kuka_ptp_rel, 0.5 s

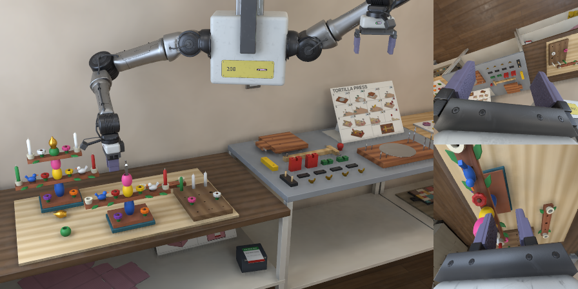R joints 7 77 -37 105 68 -66 -93, 354 -498 237, 0 1 -100, -88 -47 0, 34. L joints -9 124 23 106 126 -91 26, 405 414 719, 0 0 -100, 0 -100 0, 94. Torso joints 616. Base. Camera 1999 90 1037, -92 -10 -39, -11 99 0

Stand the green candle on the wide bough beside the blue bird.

R: PTP_REL {A1 -10.72, A2 3.37, A3 -4.10, A4 18.76, A5 -16.22, A6 4.56, A7 30.04}
